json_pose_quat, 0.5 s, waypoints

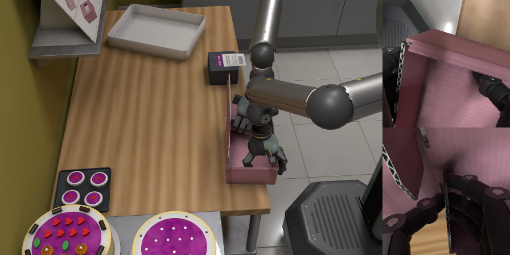R 533 -29 857, 23 -1 -97, 24 97 4, 0, tips 0 -7 142, 23 7 146, 0 7 145, -23 7 145. L 474 151 851, -15 11 -98, 98 10 -14, 65, tips 0 42 145, 23 -41 147, 0 -41 147, -23 -42 147. Base. Camera 736 1035 1992, -2 -69 -73, -100 5 -2
{"right": {"position": [0.533, -0.029, 0.857], "rotation": [0.115, 0.121, 0.986, 0.007], "gripper": 0.000, "thumb": [0.000, -0.007, 0.142], "index": [0.023, 0.007, 0.146], "middle": [0.000, 0.007, 0.145], "ring": [-0.023, 0.007, 0.145]}, "left": {"position": [0.474, 0.151, 0.851], "rotation": [0.095, -0.670, -0.736, 0.010], "gripper": 0.065, "thumb": [0.000, 0.042, 0.145], "index": [0.023, -0.041, 0.147], "middle": [0.000, -0.041, 0.147], "ring": [-0.023, -0.042, 0.147]}, "base": [0.000, 0.000, 0.000]}

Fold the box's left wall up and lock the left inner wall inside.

{"right": {"position": [0.530, -0.032, 0.841], "rotation": [0.109, 0.120, 0.987, 0.002], "thumb": [0.000, 0.009, 0.134], "index": [0.023, -0.005, 0.141], "middle": [0.000, -0.002, 0.142], "ring": [-0.023, -0.003, 0.142]}, "left": {"position": [0.477, 0.160, 0.850], "rotation": [0.099, -0.668, -0.738, 0.010], "gripper": 0.067, "thumb": [0.000, 0.043, 0.145], "index": [0.023, -0.042, 0.147], "middle": [0.000, -0.042, 0.147], "ring": [-0.023, -0.036, 0.147]}}
